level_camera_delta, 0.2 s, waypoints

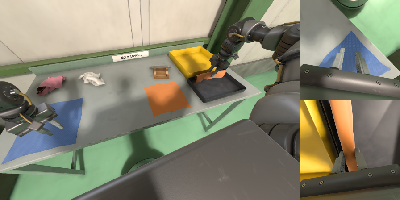R 438 448 594, -4 99 10, 33 11 -94, 27. L -402 407 163, 0 100 0, -69 0 -73, 30. Base. Head -22 52. Camera 524, 0 79 62, 100 0 0

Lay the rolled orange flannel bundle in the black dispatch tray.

R515536506501503500473 L499500500500501500501
